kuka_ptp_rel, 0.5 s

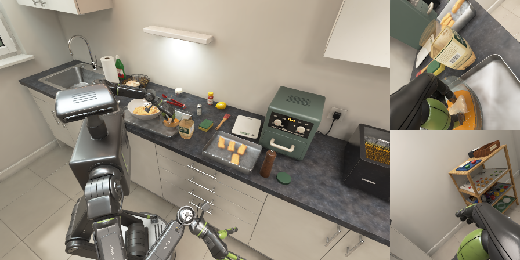R joints 10 60 -19 128 -7 -90 152, 487 -419 110, 90 -4 -43, -4 -100 0, 96, tips 15 -12 123, 21 106 124, 4 106 126, -13 107 121, -27 101 104. L joints 78 112 -90 123 90 -39 -23, 333 455 54, 12 17 -98, -87 49 -2, 6, tips 14 -32 125, 15 -62 126, 6 -43 73, -10 -41 65, -21 -39 58. Torso joints 439. Base. Camera 255 -701 911, 16 76 -63, 98 -21 1

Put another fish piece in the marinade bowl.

L: PTP_REL {A1 1.01, A2 -0.97, A3 -4.54, A4 -0.63, A5 -2.82, A6 2.85, A7 0.74}
L: GRIP(0.0)
